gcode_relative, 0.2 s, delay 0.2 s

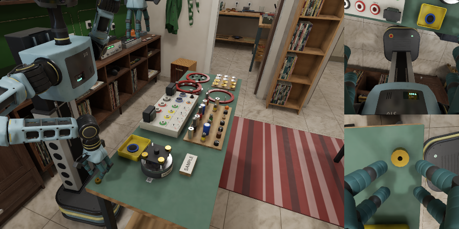R 333 -344 45, 0 -1 -100, -98 21 0, 31, tips 18 -24 131, 19 23 131, -19 23 131, -19 -23 131. L 412 0 510, 0 0 -100, 0 -100 0, 112, tips 19 66 131, 19 -66 131, -19 -66 131, -19 66 131. Base. Camera 702 -811 680, -14 82 -56, 98 19 3

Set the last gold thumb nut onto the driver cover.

T1 G91 G1 X1.0 Y0.0 Z-12.9 A0.0 B0.0 C0.0 S30.2
